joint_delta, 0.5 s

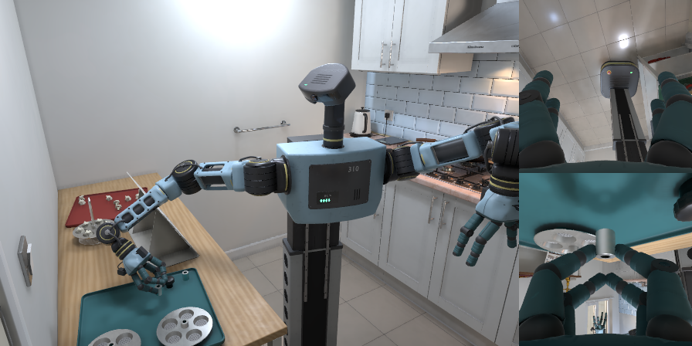R joints 99 136 -119 73 -52 95 -41, 80 -562 87, 34 64 -69, -89 46 -1, 15, tips 19 -16 130, 19 16 131, -19 6 127, -19 -6 127. L joints 122 32 -106 79 -64 97 -45, 513 161 357, 0 0 -100, 0 -100 0, 112, tips 19 66 131, 19 -66 131, -19 -66 131, -19 66 131. Torso joints 775. Base. Camera 1039 -427 760, -93 18 -33, 20 98 -3

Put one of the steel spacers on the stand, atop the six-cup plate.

R376587695521644448757485t500510496i500482493m500494497r500505497 L504497502494503506498500 T495 B500500500
